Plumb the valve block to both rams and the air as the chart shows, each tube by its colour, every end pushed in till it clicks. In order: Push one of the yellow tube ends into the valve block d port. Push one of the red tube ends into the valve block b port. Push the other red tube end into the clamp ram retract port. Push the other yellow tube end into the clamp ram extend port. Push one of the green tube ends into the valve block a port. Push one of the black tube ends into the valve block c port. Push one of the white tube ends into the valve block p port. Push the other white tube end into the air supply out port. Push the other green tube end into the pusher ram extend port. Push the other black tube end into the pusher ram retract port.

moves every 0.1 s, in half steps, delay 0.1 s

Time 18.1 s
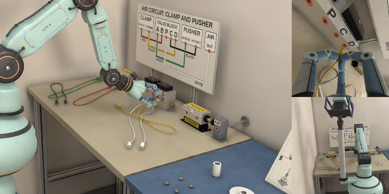C520 R515655669577553535559460430007t500486633i507504630m490510634e441539630

hold
R504500502505502490500
R508498503508502485500
R508500503505500488500
R506502503
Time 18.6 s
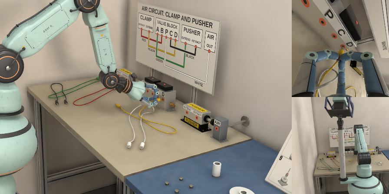C520 R516655670581547536556458428007t500486633i507504630m491510634e442542631

R506502503
R506502503
R506502501
R506502503
Rt500507496i496498498m508491493
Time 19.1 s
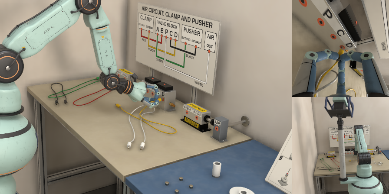C520 R517655670581546536555458428007t500486633i507504630m490510634e443543632

R506500505t500508495i495497497m509491492
hold
hold
hold
R502500500
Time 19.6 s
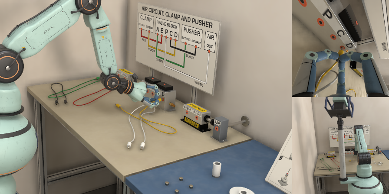C520 R517655670581546536555458428006t500486634i506503629m491510634e443543632

R498500498
R494500495
R490500495t500508495i497499499m507491493
Rt500507496i498500500m506492494
hold
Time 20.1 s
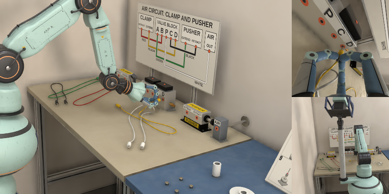C520 R516655669581546536555458428006t500486634i506503629m491510634e443543632

R500500500
hold
hold
R500500502500504504500
R499498506499506506500
R501498506
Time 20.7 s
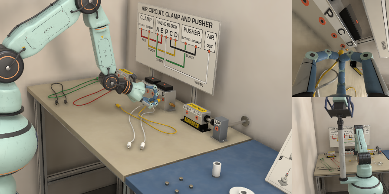C520 R516655669581546535555458428006t500486634i506503630m491510634e442543632

R506500503
R506504501
R506502501
R504502502
R504500502
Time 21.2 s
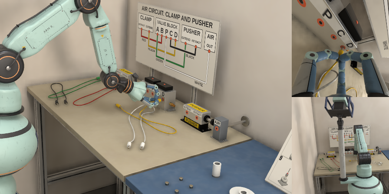C520 R517655670581548534554459427006t500486634i506503630m491510634e442543632

R504500502
hold
hold
R504500502t500508495i497499498m507491493
R506500503498500502500t500509494i495497497m510490491
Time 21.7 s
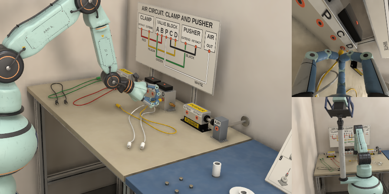C520 R518655671581548534555459427006t500486634i506503630m491510634e442543632

R508498505t500510493i494497496m511489490
R508498505t500511492i493496495m512488489
R510500505t500512492i492496494m513488488
R510500505t500513491i491495493m514487487
R508498505
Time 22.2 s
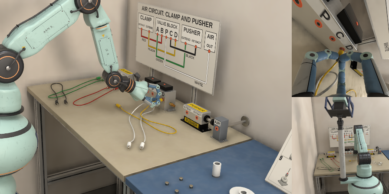C520 R519655671581549533555459427006t500486634i505503629m491510634e442543632

Ri492495494
R506500505i492496495
Rm508488491
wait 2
Rt500507496i497499499m504494496
R502500500t500501500i499500500m501500500
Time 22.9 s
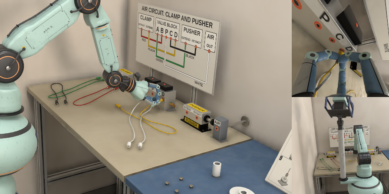C520 R519655672581549533555459427001t500487634i503500626m497509631e442543633

R500500500t500498500i502501500m498501500
R500502500500498498500t500492500i510506503m490503501
R498504498503492492500t500494499i511507504
R498506496505486486500t500496499i510507505m490502501
R498508496506482483500i506505504m493499501
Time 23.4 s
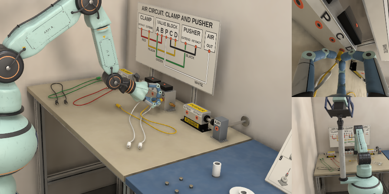C520 R519655672581545537556458429016t500481634i512505629m488511632e443544632

R499508494506480481500
R496508496506482481500i502502501
R498506496506484483500
R498502498505488488500
hold
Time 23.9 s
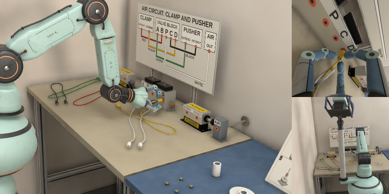C520 R518657671580530552560452436023t500480633i517509632m483510632e450552630

R500500500
hold
hold
Rt500506499i496498500m504497500
hold
Rt500505500i496498500m504497500
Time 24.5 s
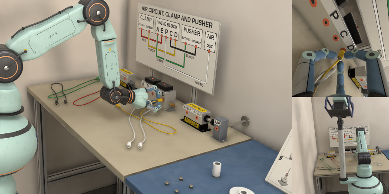C520 R518657671580529553560452436019t500483633i515509632m484509633e451553629

Rt500504500i496498500m504498500
Rt500504500i496498500m504498500
Rt500499500i496498500m504498500
Ri501500500m504497500
Rt500504497i495497496m505497496
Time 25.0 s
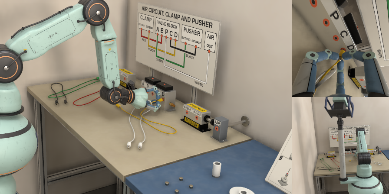C520 R518656671580529553560452436010t500487633i511507633m489506633e451553629

Rt500505498
R502502500
Rt500505498i494497496m504498497
Ri493496496m505498497
Rt500505497i492495495m506497496
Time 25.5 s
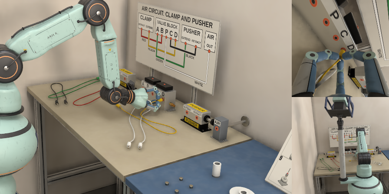C520 R518657671580529553560452436008t500488633i512507633m490505632e451553629

Rt500506497
R504502500t500506496i491495494m507496495
R506498503t500507495i490494493m508496494
R508496505m508495494
R509496507t500508495i489493492m509495493
R513498509
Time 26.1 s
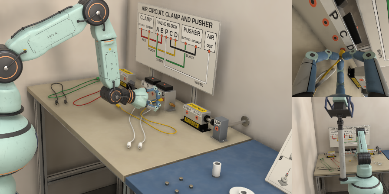C520 R519656671580529553560452436008t500488632i512507633m491506632e451553629

R517498512t500509494i487493491m510494492
R519498512
R521500512t500510494i486492490m512493492
R519500512
R519500512t500511493i485491489m513493490
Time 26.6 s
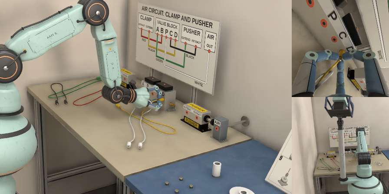C520 R520656672580529553560452436009t500487632i512507632m490505631e451553629

hold
R513500507t500512493i484491488m514492490
R506500503m515492489
R500500500t500513492i483490487
R496500498t500514491i482490485m516491487
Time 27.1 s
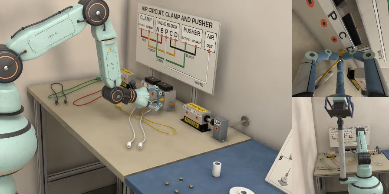C520 R520656672580529553560452436008t500488632i512507632m490505631e451553629

R496500498
R496500498t500514490i481489484m517490486
Rm517490485
Rt500516488i479488482m519489483
hold
R498500498t500511491i485491487m513492488
R500500500t500500497i496497495m502499496
Rt500493499i504502499m494503500
R498500498t500492500i506503499m492505500
R496498498t500492501i507504501m491505502
